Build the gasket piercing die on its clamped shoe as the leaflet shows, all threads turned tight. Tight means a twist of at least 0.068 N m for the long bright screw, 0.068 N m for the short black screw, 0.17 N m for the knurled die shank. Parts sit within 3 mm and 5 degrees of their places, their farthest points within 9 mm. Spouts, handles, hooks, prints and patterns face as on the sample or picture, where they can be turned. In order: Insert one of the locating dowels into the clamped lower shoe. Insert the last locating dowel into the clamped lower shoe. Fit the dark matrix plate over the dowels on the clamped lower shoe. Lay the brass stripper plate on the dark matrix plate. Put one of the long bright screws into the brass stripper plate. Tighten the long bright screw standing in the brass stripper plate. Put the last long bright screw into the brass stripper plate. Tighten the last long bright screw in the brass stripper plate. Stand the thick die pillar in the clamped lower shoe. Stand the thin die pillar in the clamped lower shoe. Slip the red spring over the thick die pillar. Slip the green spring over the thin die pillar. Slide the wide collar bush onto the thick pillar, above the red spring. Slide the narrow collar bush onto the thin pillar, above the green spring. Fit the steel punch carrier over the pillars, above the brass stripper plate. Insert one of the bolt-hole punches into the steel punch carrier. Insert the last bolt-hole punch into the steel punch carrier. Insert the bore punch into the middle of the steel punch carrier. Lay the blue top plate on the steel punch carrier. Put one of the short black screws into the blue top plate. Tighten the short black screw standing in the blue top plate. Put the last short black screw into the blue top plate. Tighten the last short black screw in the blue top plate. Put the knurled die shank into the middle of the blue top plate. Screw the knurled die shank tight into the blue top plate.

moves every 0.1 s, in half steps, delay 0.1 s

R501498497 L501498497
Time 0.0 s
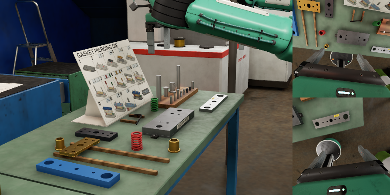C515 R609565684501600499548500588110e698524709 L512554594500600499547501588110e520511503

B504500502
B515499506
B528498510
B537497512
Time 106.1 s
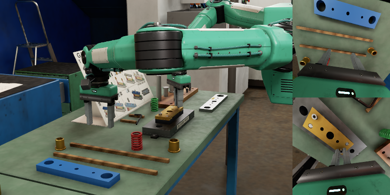C515 R531615629500600500457500590012e582525700 L463604542500600500410500543068e509532463

R501500502500608500500
R501500502500614500500e495498496
R501500502500616500500
R501500502501616502500e497492495
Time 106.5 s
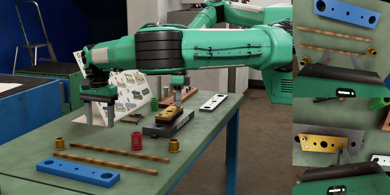C515 R531615629501600500528499596012e581523699 L463604542500600500410500543068e509532463

R501500502501616502500
R501500502500616500500
R503500501500616500500e498494497
R503500501500616500500
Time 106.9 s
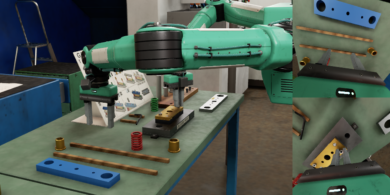C515 R531615629501600500592499539012e581523699 L463604542500600500410500543068e509532463

R503500501500616500500
R503500501500616500500e497494495
R503500501500614500500
R501500502500616500500
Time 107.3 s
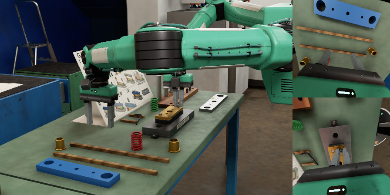C515 R531615629501600499588498452012e581521698 L463604542500600500410500543068e509532463

R501500502500618500500
R501500502500616500500e496492493
R500500500500616500500
R500500500500614500500
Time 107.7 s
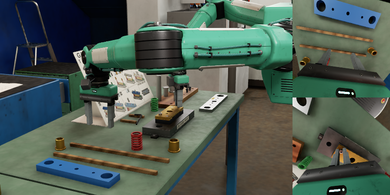C515 R531615629501600499517498401012e581519698 L463604542500600500410500543068e509532463

R501500502500614500500e497488492
R501500502500616500500
R501500502500616500500
R501500502500616500500
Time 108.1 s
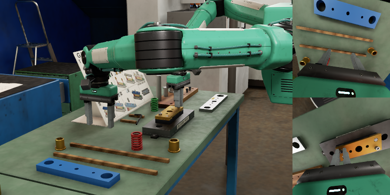C515 R531615629500600498443499418012e581516696 L463604542500600499410500543068e509532463

R501500502500616500500e492488488
R501500502502614499500
R501500502502584499500
R501500502500538500500
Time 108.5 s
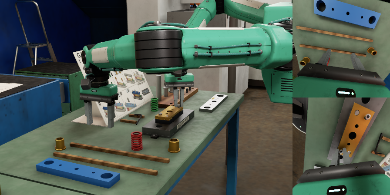C515 R531615629500600499400500504012e580513695 L463604542500600500410500543068e509532463

hold
hold
R501500502500500500510
R501500502500500500509
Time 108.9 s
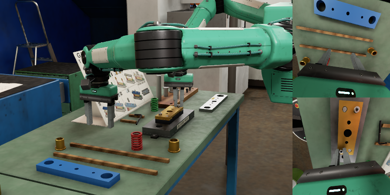C515 R531615629500600500402500520012e580513694 L463604542500600500410500543068e509532463

hold
hold
R504496499500488500500
R503496501500444500500
